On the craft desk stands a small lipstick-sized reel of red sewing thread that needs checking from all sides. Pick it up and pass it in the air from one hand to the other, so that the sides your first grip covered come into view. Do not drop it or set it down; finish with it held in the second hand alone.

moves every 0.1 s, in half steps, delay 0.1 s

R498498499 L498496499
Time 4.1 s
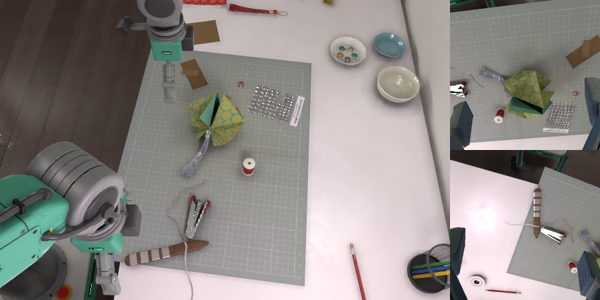C562 R466651290500600500502500600116e418560229 L479669382500600500502500600116e417557381

L505498494
L515502486500502500500
L535508473500508503500
L556514457501512506500
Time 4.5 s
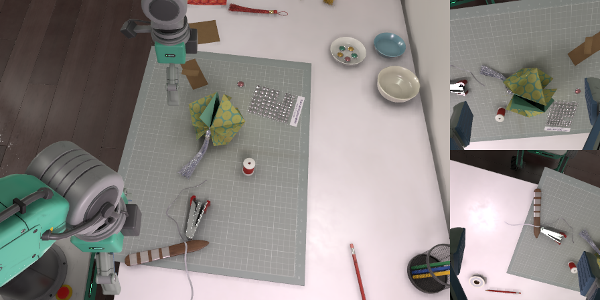C562 R466651290500600500502500600116e418560229 L483671379499600500504500600116e421559379

L569520447502514507500
L573524445502516507500
L573528445501516508500
L573530445501516508500
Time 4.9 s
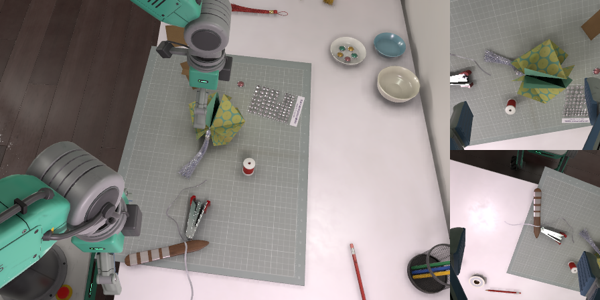C562 R466651290500600500502500600116e418560229 L500676368492600502516499599116e435571373

L572534446502518507500
L571538448501518506500
L564548450501516506500
L559556454501516506500
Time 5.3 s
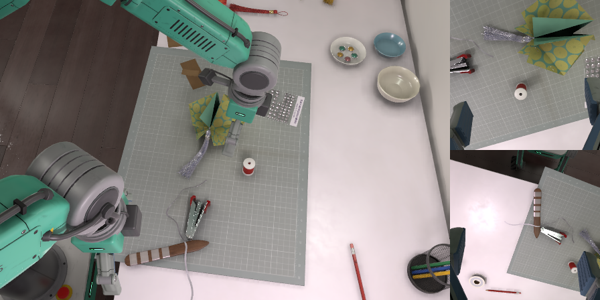C562 R466651290500600500502500600116e418560229 L515685356487599505528499596116e450589367

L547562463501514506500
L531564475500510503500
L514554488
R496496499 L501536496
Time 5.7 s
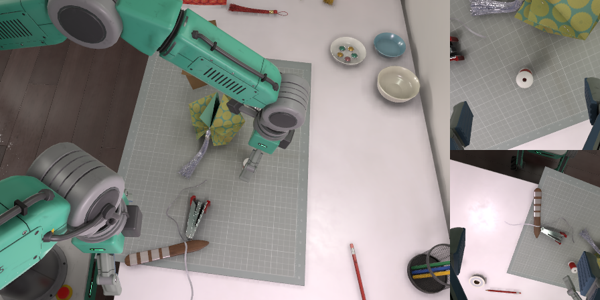C562 R466651289500600500502500600116e418560229 L523699350483598506536500593116e458606363

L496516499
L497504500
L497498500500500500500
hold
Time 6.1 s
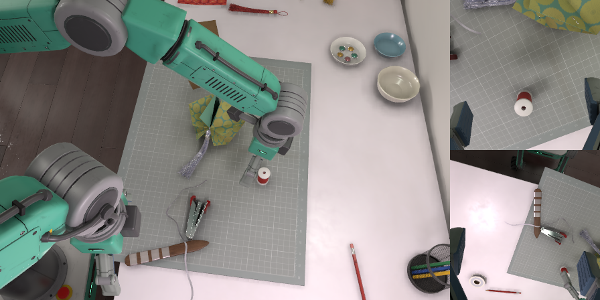C562 R466651289500600500502500600116e418560229 L523702350484598506536500593116e458608363

L497496500
hold
L506498495498500496500
L518502486497500490500
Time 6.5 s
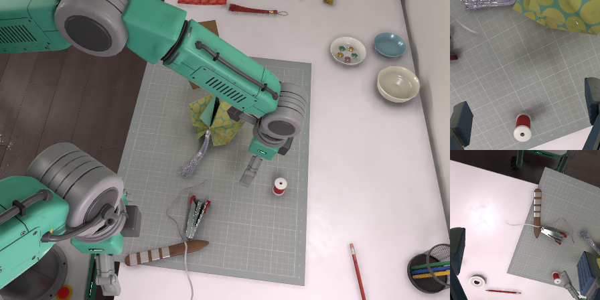C562 R466651289500600500502500600116e418560229 L524702350485599506536500593116e458608363

L532510474495502484500
L543518465492502477500
L538532468493500480500
L527542477494500488500
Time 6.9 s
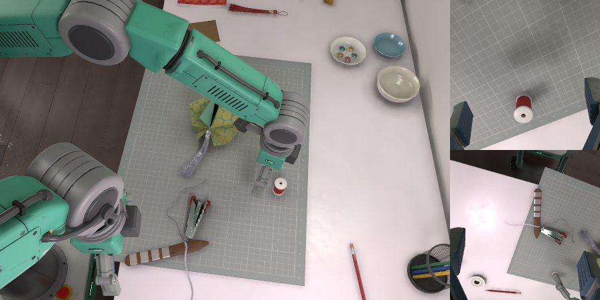C562 R466651289500600500502500600116e418560229 L531705344497600502536500593116e459611362

L514542488
L505530496500500497500
L498514499
hold
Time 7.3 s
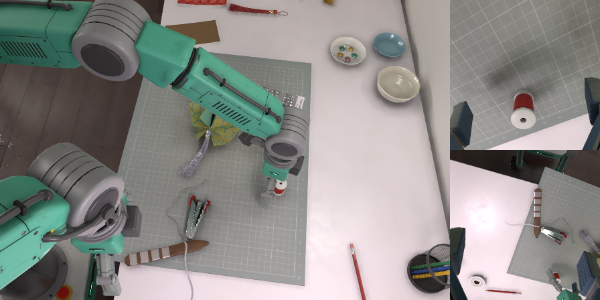C562 R466651289500600500502500600116e418560229 L534714342500600500536500593116e461619361

hold
hold
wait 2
L496494502
hold
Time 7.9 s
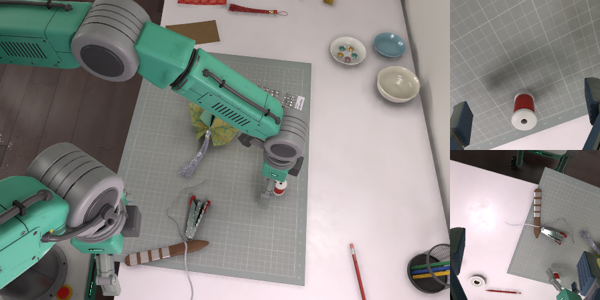C562 R466651289500600500502500600116e418560229 L534714342500600500536500593116e461619360

L494494501
hold
L497496500
hold
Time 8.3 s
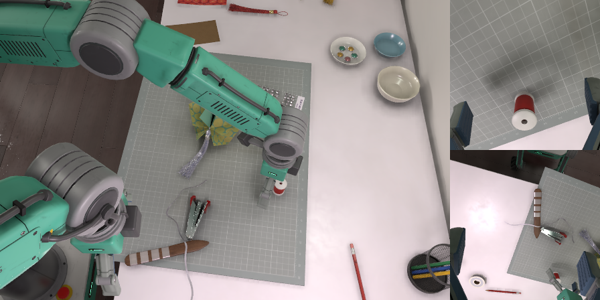C562 R466651289500600500502500600116e418560229 L534713342500600500536500593116e461618360

L501496498498500499500
L506496495496500495500
L512496491497500490500
L515496486497500488500
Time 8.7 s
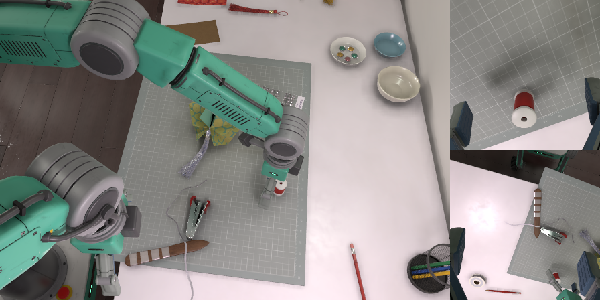C562 R466651289500600500502500600116e418560229 L535714341503600499536500593116e461618361

L515496486496500489500
L512500491
hold
L500500500
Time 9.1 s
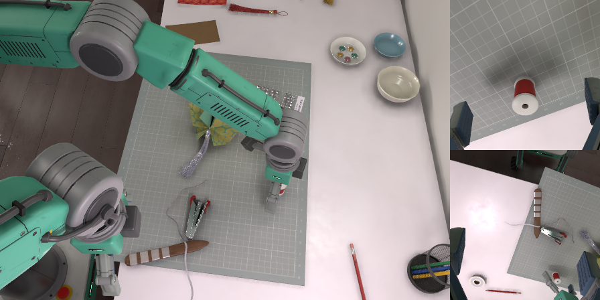C562 R466651289500600500502500600116e418560229 L538714339508600497536500593116e461619360

hold
hold
R503500502503504502460 L496496499500500500460
R509502502506508505460 L497496500500500500460
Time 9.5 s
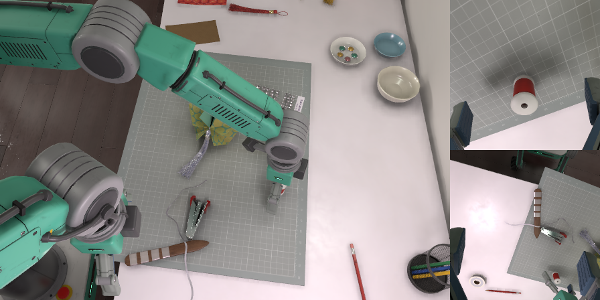C562 R466651289500600500502500600116e418560229 L538714339508600497536500593116e461620360

R516504502514514508460 L497498500500500500460
R519506504521520513500 L497498500
R521506505524522515460 L497496500500500500460
R522506504524522515465 L497496500500500500460
